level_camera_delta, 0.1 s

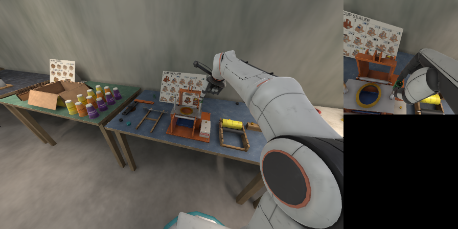R 195 347 647, -25 95 18, 51 -3 86, 8, tips 22 46 177, 22 87 178, 10 64 89, -15 61 79, -31 59 72. Base. Head 15 37. Camera 606, 0 60 80, 100 0 0

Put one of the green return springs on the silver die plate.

R499538500500500500492t501509498i501491498m500499500r500500500l501500501 B500500500
